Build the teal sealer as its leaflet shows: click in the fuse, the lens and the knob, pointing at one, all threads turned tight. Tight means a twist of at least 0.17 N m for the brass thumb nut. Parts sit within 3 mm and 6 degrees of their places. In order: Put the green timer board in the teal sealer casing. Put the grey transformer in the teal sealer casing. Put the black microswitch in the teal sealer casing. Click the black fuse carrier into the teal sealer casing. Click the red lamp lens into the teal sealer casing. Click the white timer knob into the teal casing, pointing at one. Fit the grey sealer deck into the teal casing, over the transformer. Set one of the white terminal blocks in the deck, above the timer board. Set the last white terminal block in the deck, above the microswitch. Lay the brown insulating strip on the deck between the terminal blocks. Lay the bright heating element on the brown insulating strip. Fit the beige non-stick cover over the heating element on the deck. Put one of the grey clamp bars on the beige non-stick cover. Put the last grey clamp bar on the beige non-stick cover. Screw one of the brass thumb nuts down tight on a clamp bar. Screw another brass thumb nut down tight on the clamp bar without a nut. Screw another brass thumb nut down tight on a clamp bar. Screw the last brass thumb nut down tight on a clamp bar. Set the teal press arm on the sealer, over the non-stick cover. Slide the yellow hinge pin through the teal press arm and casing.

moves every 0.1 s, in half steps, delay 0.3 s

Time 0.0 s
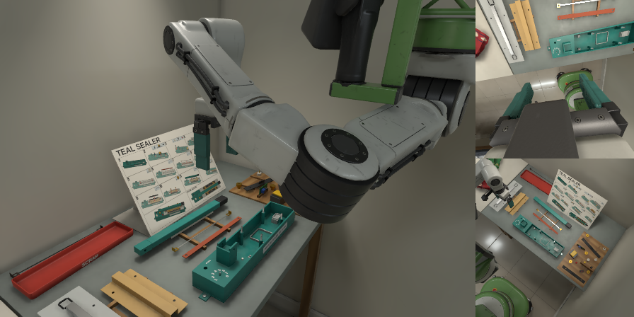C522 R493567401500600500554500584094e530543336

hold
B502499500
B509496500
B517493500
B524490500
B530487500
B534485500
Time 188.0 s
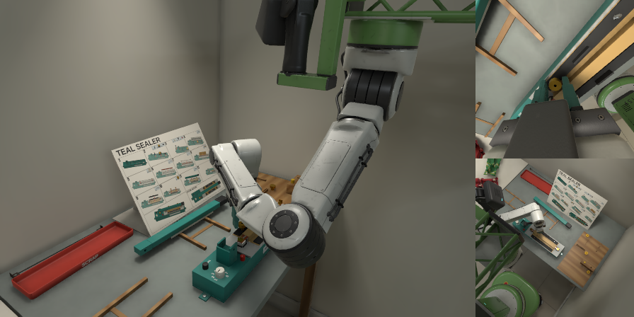C522 R509640450499600500595501530030e530591371

R500500500502398500500e498496500
R500500500502392500500e500498500
R500500500500392500500e496498500
R500500502500394500500e500502500
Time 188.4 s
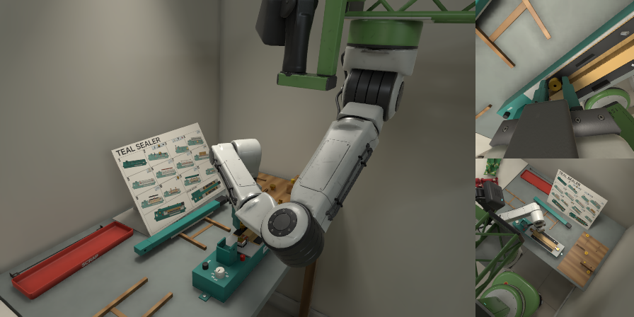C522 R509640450499600500582501557030e530590370

R500500500502394500500e502502500
R500498500502392500500e504502498
R500498500502392500500e500500500
R500500500500394500500e496496500
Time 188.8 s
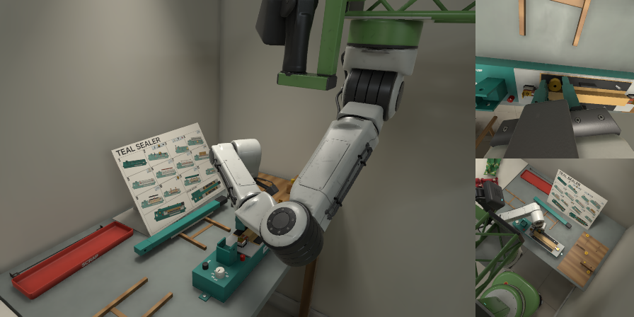C522 R509640450499600500518501598030e529590370

R500500500500394500500e498498500
R500500500502400500484e510510503
R502500500502436500500
hold
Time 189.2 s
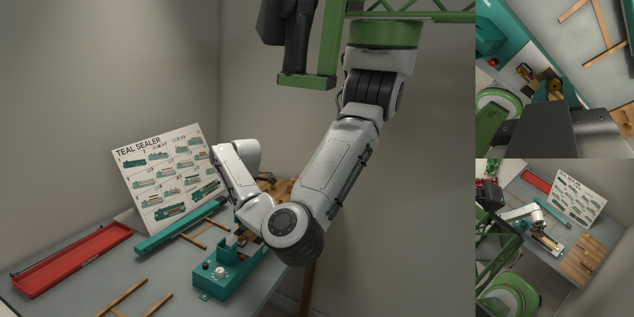C522 R509640450499600500443500582030e529590370

hold
hold
hold
hold
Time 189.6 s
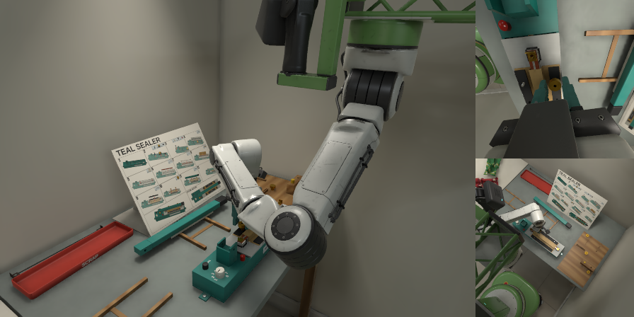C522 R509640450499600500411499546030e531592371

hold
R500500500500544500500
R500500500498588500500e455444485
R500500500498606500500
R500500500498608500500
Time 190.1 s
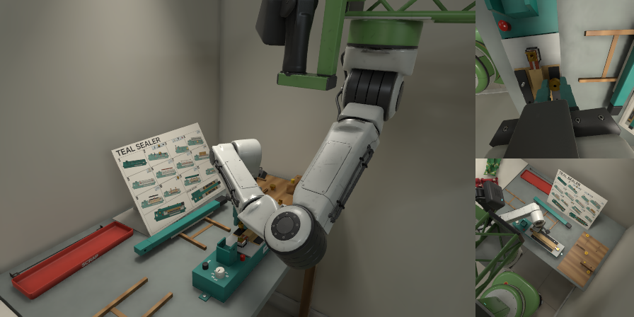C522 R509640450499600500412499547022e531592371

R500500500498610500500
R500500500498610500500e450434501
R500500500498608500500
R500500500498608502500
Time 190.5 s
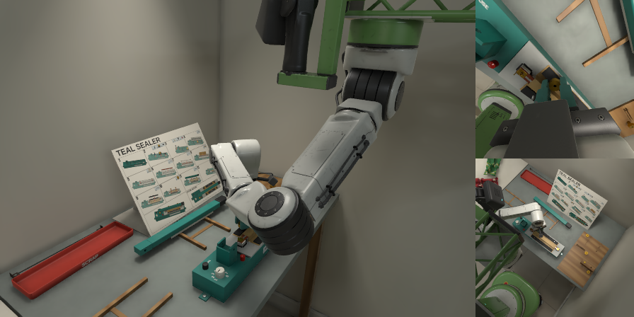C522 R509640450499600501463499593022e522580368

R500500500498608502500e459440514
R500500500498608502500
R500500500498608500500
R500500500498608500500e463440524
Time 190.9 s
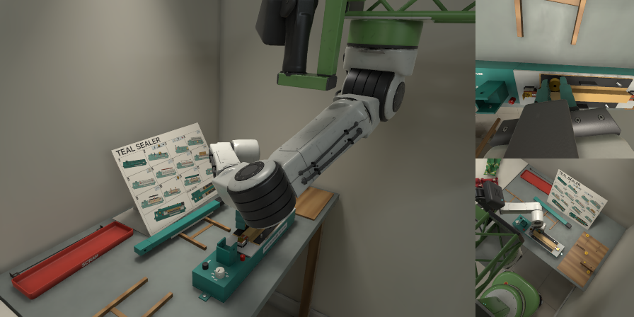C522 R509640450500600501541500591022e513567369

R500500500498608502500
R500500500498602502500
R500500500500564500500
R500500500500524500500
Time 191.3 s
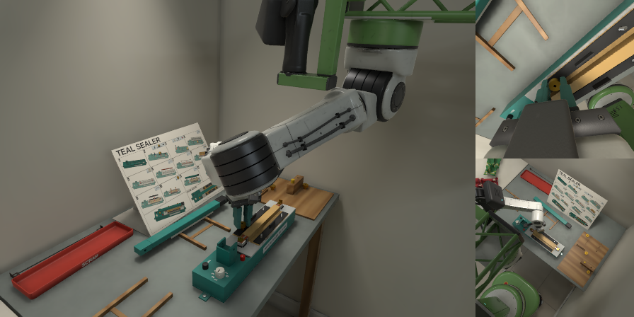C522 R509640450500600500594500534022e505554372

hold
hold
R500500500500544500490e502504500
R500500500500588500500e504508496
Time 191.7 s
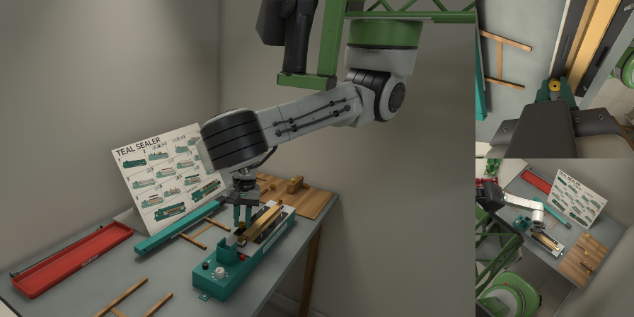C522 R509640450500600500599500486022e501547375

R500500500500606500500e504508498
R500500500498608500500e500504500
R500500500498608502500e500504502
R500500500500608502500e498496504
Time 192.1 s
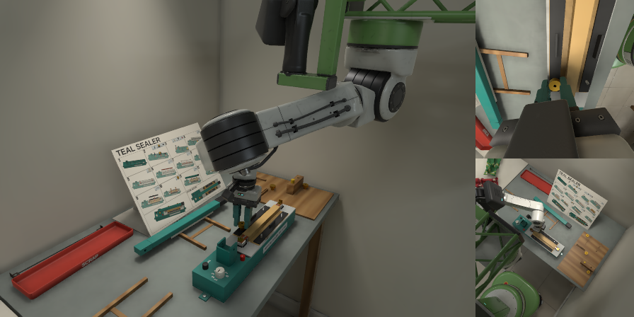C522 R509640450500600500590500456022e502548375

R500500500500610500500e500498500
R500500500500610500500e504506496
R500500500498608500500e498498500
R500500500498608500500e498500504
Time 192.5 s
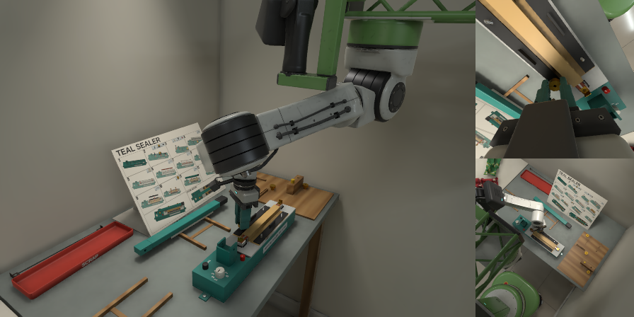C522 R509640450499600500532500405022e502548375

R500500500498610500500e496496506
R500498500500604500500e500498498
R500498500500566500500
R500498500500526500500
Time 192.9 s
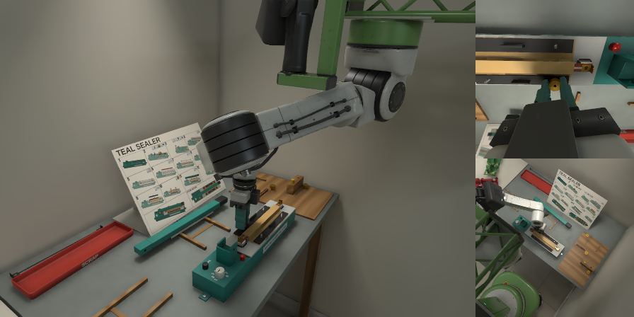C522 R509640450500600500455500411022e502548375

hold
hold
R500500500500504502510
hold
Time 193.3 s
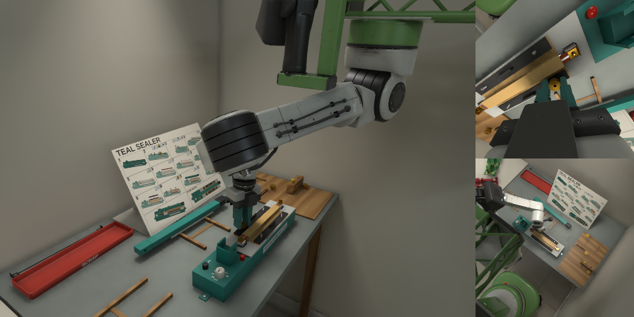C522 R509640450500600500419500441023e502548375

R500500500500502500500
hold
hold
hold
